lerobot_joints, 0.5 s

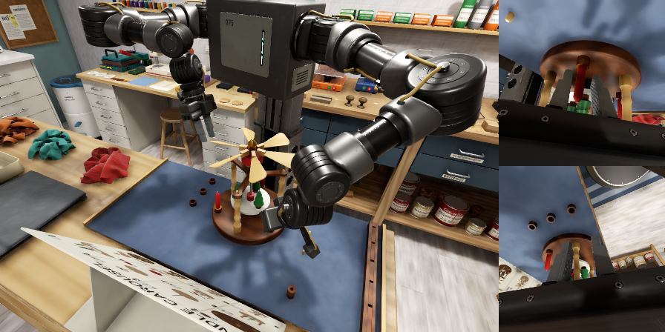R joints 92 5 -94 127 -70 -7 113, 335 27 180, -4 29 -96, -99 -14 0, 27. L joints 91 59 -121 97 -55 31 8, 405 359 81, -29 -49 -82, 86 -51 0, 27. Torso joints 830. Camera 794 592 587, -62 -52 -59, -66 75 3
{"right_j1.pos": 92.3, "right_j2.pos": 5.2, "right_j3.pos": -94.3, "right_j4.pos": 126.9, "right_j5.pos": -69.8, "right_j6.pos": -7.3, "right_j7.pos": 112.6, "right_grip.pos": 25, "left_j1.pos": 90.8, "left_j2.pos": 58.9, "left_j3.pos": -120.9, "left_j4.pos": 97.3, "left_j5.pos": -55.4, "left_j6.pos": 31.0, "left_j7.pos": 7.6, "left_grip.pos": 25, "t1.pos": 829.6}

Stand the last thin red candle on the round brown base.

{"right_j1.pos": 92.2, "right_j2.pos": 5.2, "right_j3.pos": -94.3, "right_j4.pos": 126.8, "right_j5.pos": -69.8, "right_j6.pos": -7.3, "right_j7.pos": 112.5, "right_grip.pos": 25, "left_j1.pos": 98.8, "left_j2.pos": 59.1, "left_j3.pos": -124.4, "left_j4.pos": 86.0, "left_j5.pos": -66.2, "left_j6.pos": 40.4, "left_j7.pos": -5.0, "left_grip.pos": 25, "t1.pos": 829.6}
